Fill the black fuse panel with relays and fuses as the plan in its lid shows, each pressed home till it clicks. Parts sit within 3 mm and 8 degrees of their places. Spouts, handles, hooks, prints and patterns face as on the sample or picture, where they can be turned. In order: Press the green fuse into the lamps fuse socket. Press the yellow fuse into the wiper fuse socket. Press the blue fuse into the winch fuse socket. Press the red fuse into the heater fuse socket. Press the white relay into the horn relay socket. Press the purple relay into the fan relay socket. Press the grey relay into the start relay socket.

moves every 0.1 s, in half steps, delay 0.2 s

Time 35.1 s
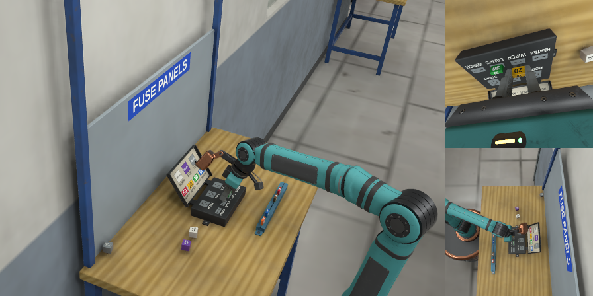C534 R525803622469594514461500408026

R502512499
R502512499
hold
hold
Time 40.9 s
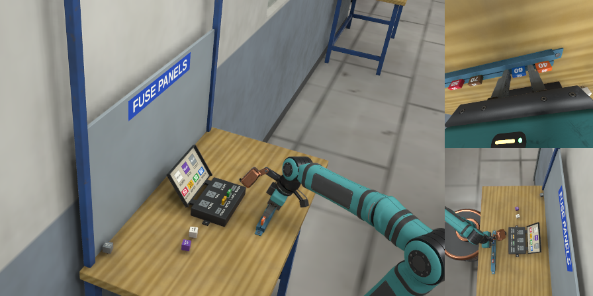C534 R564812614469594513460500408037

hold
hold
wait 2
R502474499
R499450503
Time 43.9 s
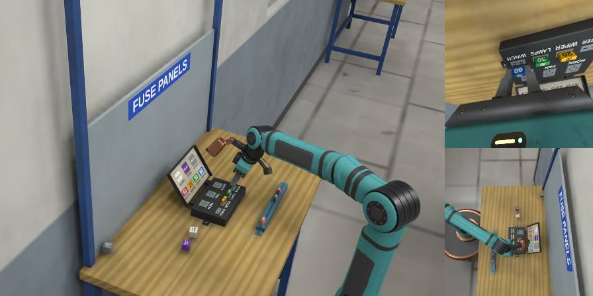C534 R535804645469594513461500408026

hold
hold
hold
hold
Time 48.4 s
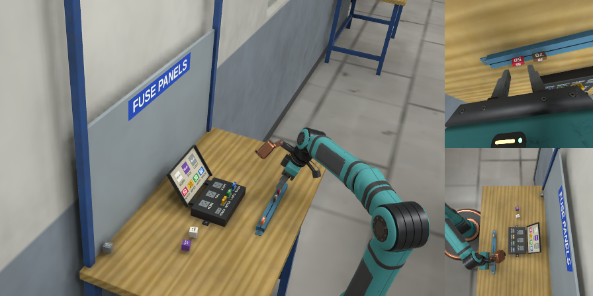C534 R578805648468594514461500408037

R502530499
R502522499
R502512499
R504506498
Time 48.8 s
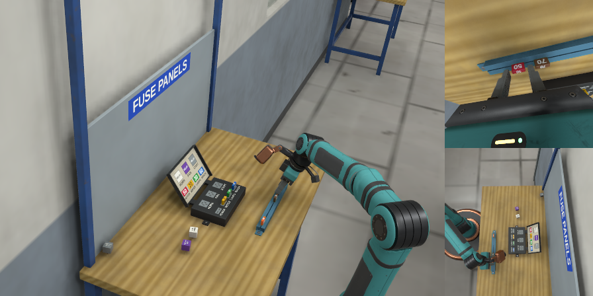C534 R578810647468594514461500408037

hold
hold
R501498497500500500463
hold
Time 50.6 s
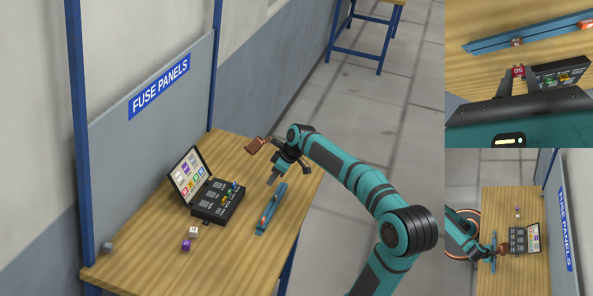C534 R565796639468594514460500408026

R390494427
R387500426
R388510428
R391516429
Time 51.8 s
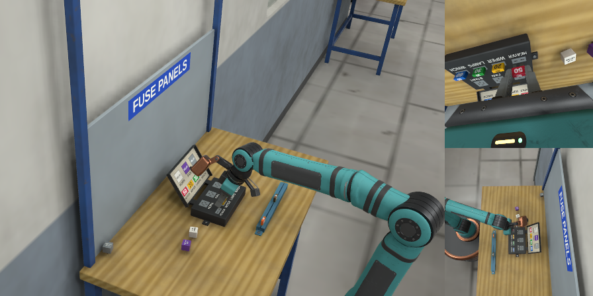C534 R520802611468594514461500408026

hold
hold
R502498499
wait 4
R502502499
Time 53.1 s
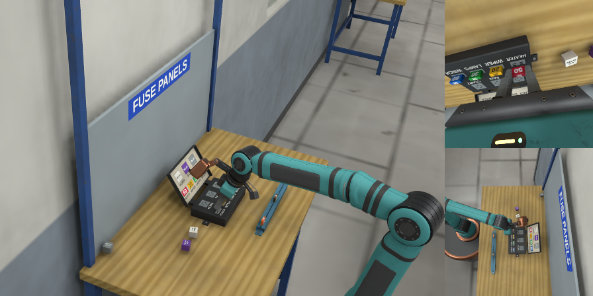C534 R520804611468594514461500408026

hold
hold
hold
hold
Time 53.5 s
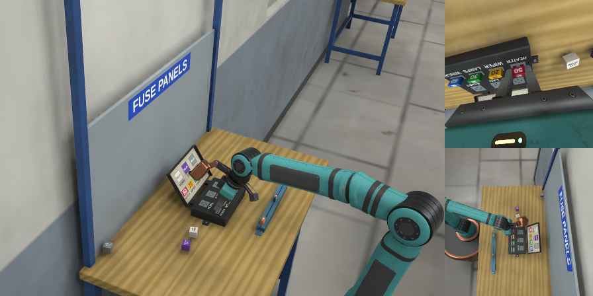C534 R520806611468594514461500408026

R500510500
R500520500
R500526500
R498530501
R496532502
R496530502
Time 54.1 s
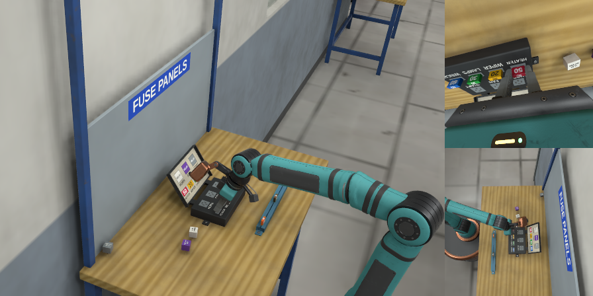C534 R520807611467594514461500408026

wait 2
R498520501
R500508500
R500500500
R502496499
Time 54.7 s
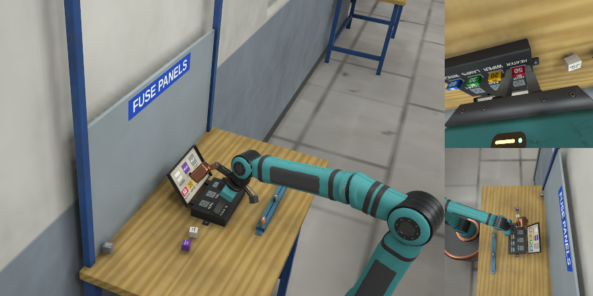C534 R520808611467593514461500408026

R502494499
hold
hold
R502494499501500502510
hold
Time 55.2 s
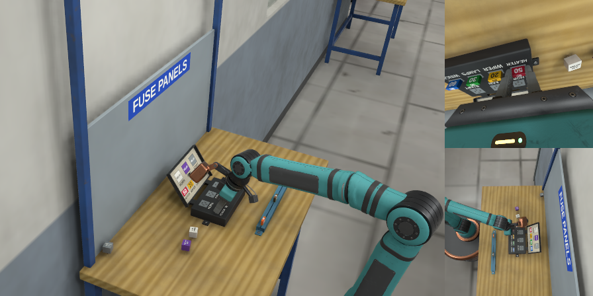C534 R520808611468594514461500408026

hold
hold
R502494499
R502474499
R500452496500502500500
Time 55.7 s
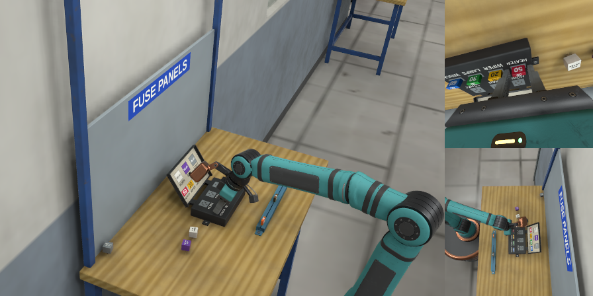C534 R520807611467594514461500408036

R487446482500518500500
R472454467502536499504
R462474456502556499500
R459486453503566501504
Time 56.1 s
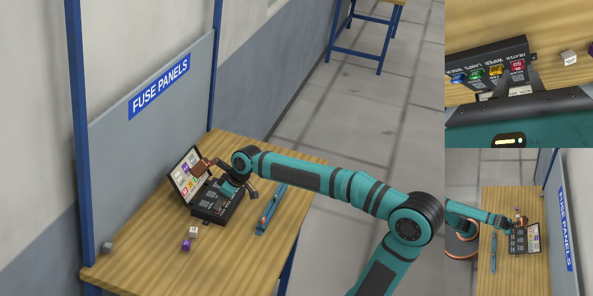C534 R520802610468594514459500409036

R461492454501572502500
R463496453501574502504
R464500455501574502500
R464504455501576502500
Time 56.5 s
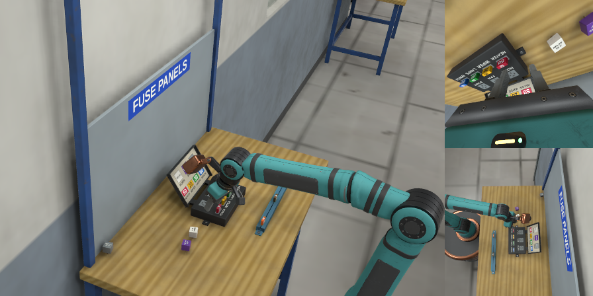C534 R513799603475594525431501428044

R464506455501576502500
R465508452501576502500
R467514451500574500500
R468518453502572499500
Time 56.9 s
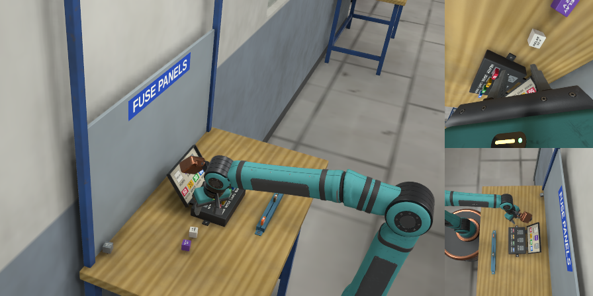C534 R507799596487593533407500463048

R473526460500558500500
R480530470500540500500
R489522481500522500500
hold
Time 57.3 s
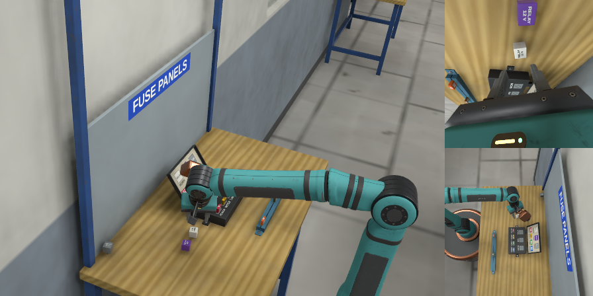C534 R501802588501593536400500502048

hold
R502500499
hold
hold
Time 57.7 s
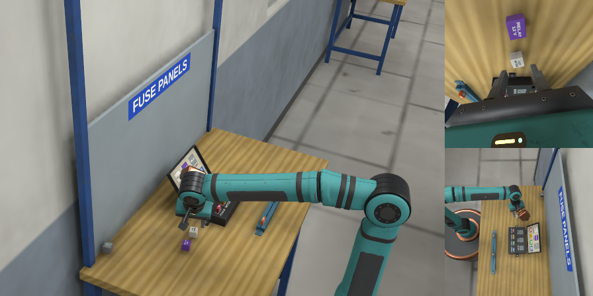C534 R500805586505593536401500512048

R503510501
R503524501
R502538499
R502542499
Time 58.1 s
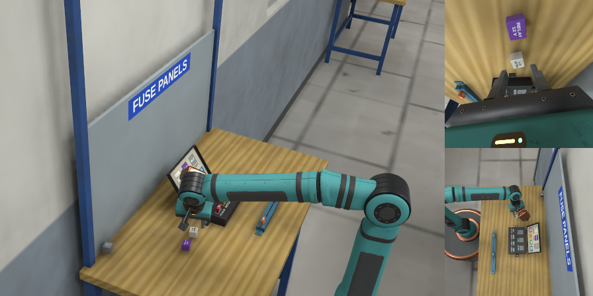C534 R500806586505593536401500512048

R502536499
R502526499
R502514499
R502506499
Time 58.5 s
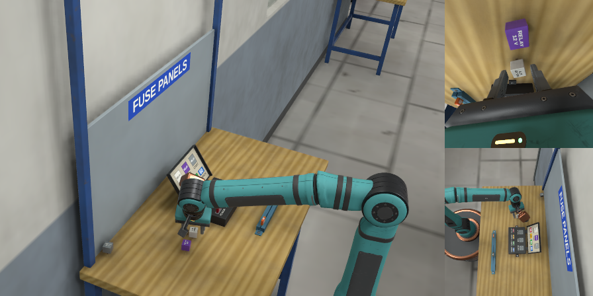C534 R500813586505593536401500512048

hold
R502498499500500500460
R502498499500500500460
R502498499500500500460
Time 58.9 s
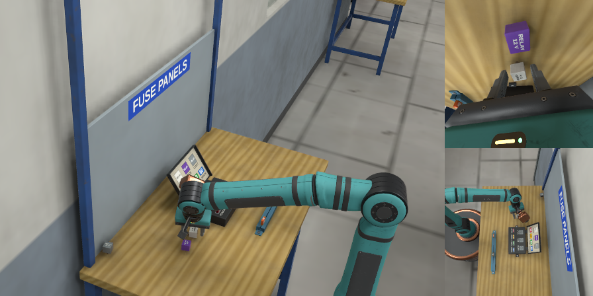C534 R500815586505593536401500512048

R502498499500500500474
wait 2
R502486499
R503474501500496500500
R501456508500480500500
R503448516500460500500
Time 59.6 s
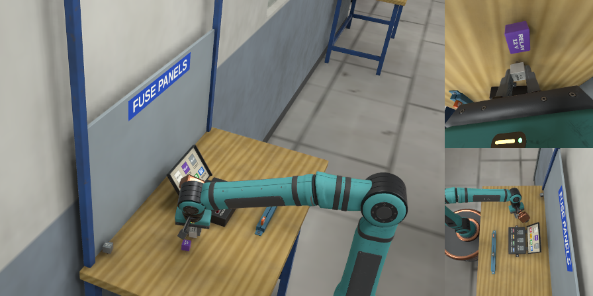C534 R500814586505593536401501512025

R503452525500440500500
R503462527501428502500
R502472528501422502500
R502476528501418502500
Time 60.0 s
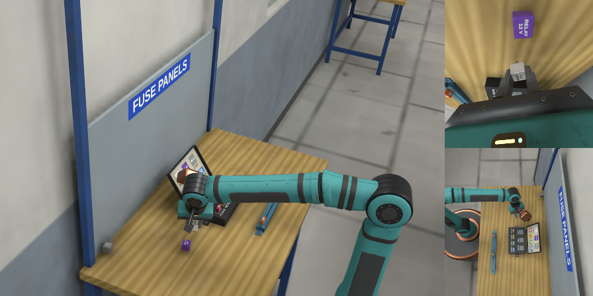C534 R500807588499593536400501494025

R502480530500418500500
R504482529500418500500
R505484531498418501500
R504486529498418501500
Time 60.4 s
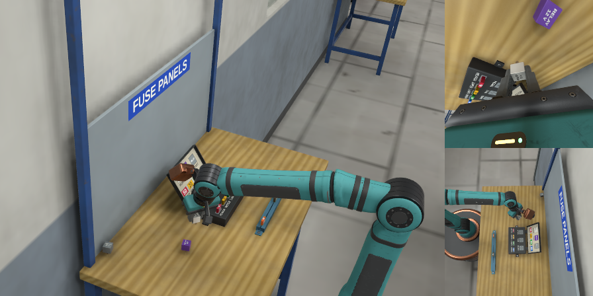C534 R500804592485593533410501456025

R506486528499418503500
R506488528501418502500
R508488527501418502500
R509490529500418500500
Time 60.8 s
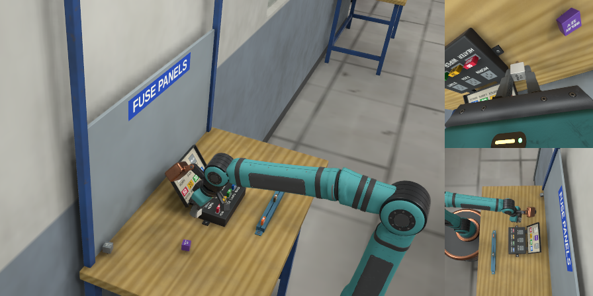C534 R500802598471593520444500417025

R511492528500416500500
R511492528500416500500
R511494528500416500500
R511494528500418500500
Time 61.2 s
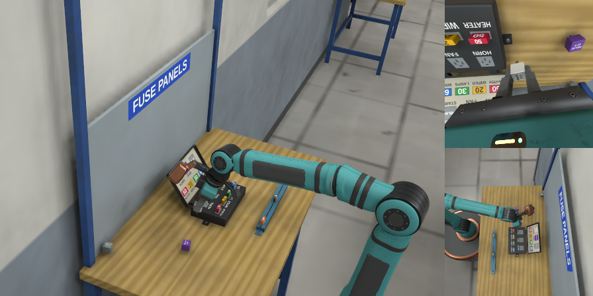C534 R502800603464593505487500401025

R513496529500418500500
R513496529500418500500
R515498528499418498500
R516500530499418498500
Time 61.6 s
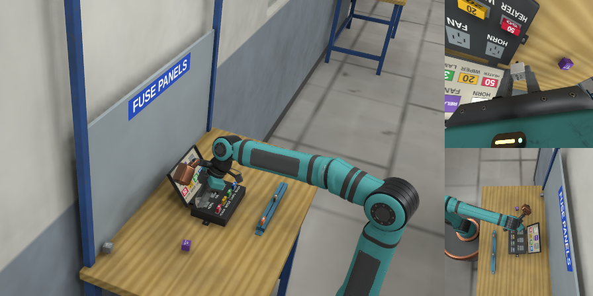C534 R503799607465593489533501406025

R517502532499418498500
R518504534497420499500
R518512534500430500500
R517518532500446500500
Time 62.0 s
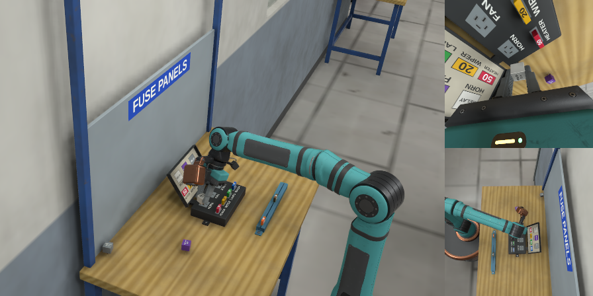C534 R505800613475593474572501431025

R512516521500466500500
R507508510
hold
hold
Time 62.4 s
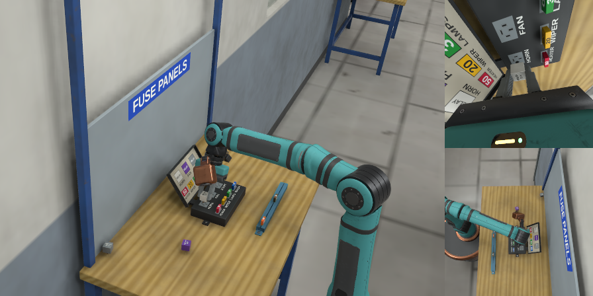C534 R508802618484593467591501459025

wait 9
R501502497
R500506496
R500510496
R503512497
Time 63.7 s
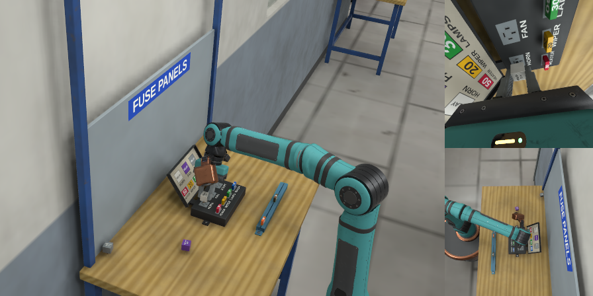C534 R508803618486593466592500461025

R503512497
R501512497
R501508497
hold
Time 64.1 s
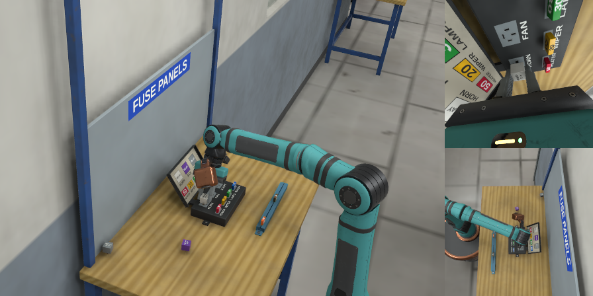C534 R508805618486593466592500461025

hold
R501514497
R501520497
R500528496
R499534494
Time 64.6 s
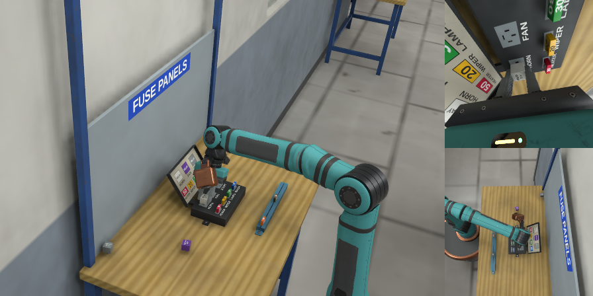C534 R508806618485593466592501461025

R499538494
R499542492501500497500
hold
R499534492
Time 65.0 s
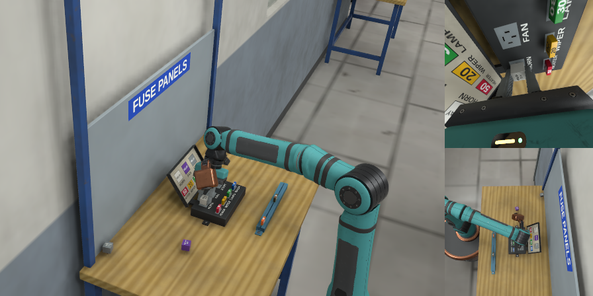C534 R508807618485593467592501461025

R499520494
R501508497
R501500497
R503494497
hold
R503492497
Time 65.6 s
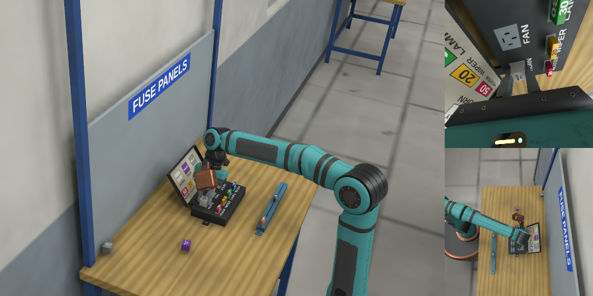C534 R508808618485593466592501461025

hold
hold
R501492497501500497513
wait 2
R502498499500500500500
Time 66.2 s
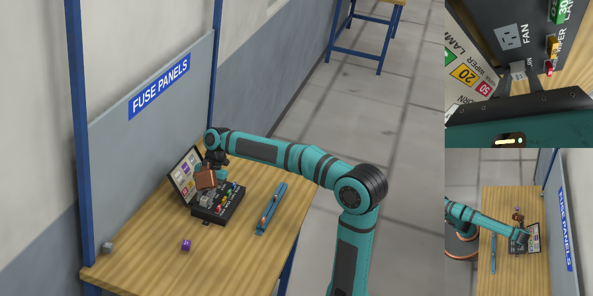C534 R508807618485593467592501461038

R504484498
R504456498
R497438479500510500500
R487440447500526500500
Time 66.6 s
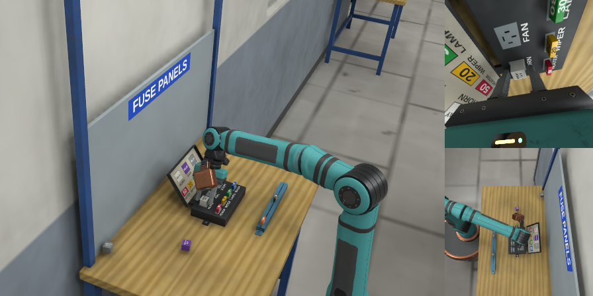C534 R508806618486593467592500461038

R477458416500548500505
R473474402500564500500
R473486402501576502500
R474494404501580502500
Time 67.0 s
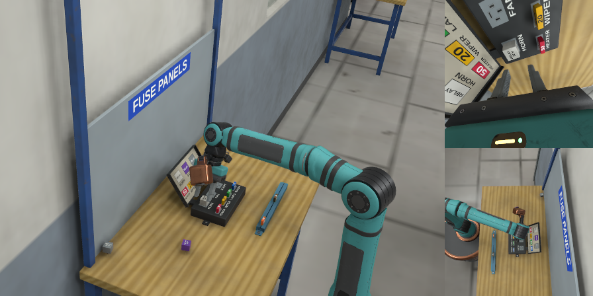C534 R505798610481593470585500447043

R474500404501582502505
R474504404501584502500
R475506406501584502500
R475508406501584502500
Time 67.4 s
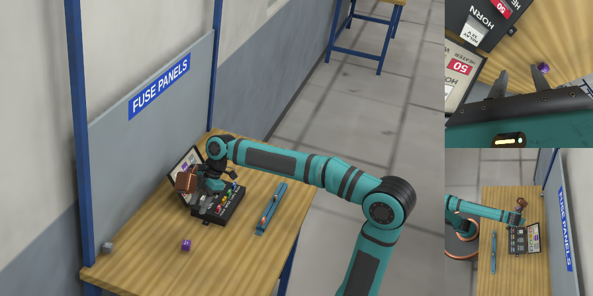C534 R501797595470594481553500415048

R476514408501582502500
R478524409501578502500
R481530421500566504500
R487536438500546504500
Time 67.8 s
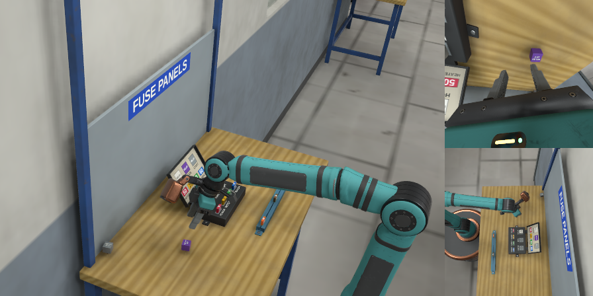C534 R496799580465594497509500400048

R493532459499526503500
R497520479
R500508491500504500500
hold
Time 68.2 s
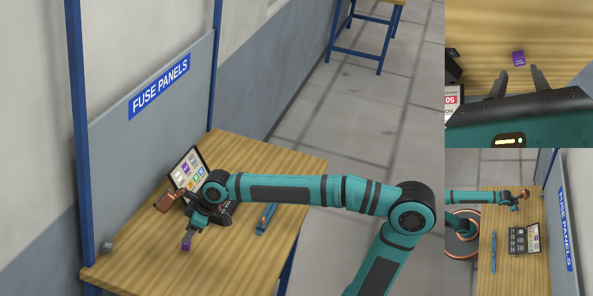C534 R494805570465593506483500401048

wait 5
R501498502
hold
hold
hold
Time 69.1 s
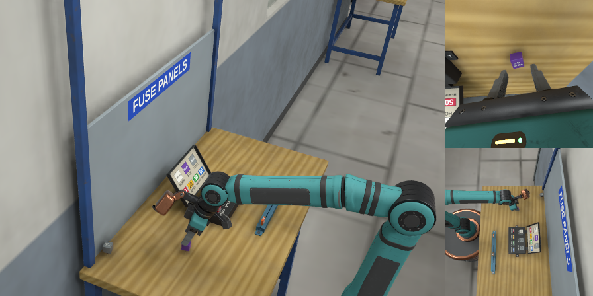C534 R494806569465593507482500402048

hold
R502510499
R504524498
R504538498
R504542498
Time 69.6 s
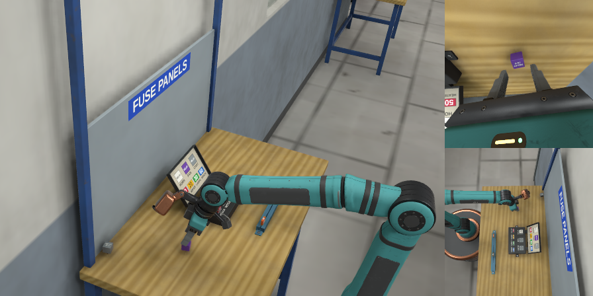C534 R494806569465593507482500402048

R502536499
R502526499
R503514501
R501506502
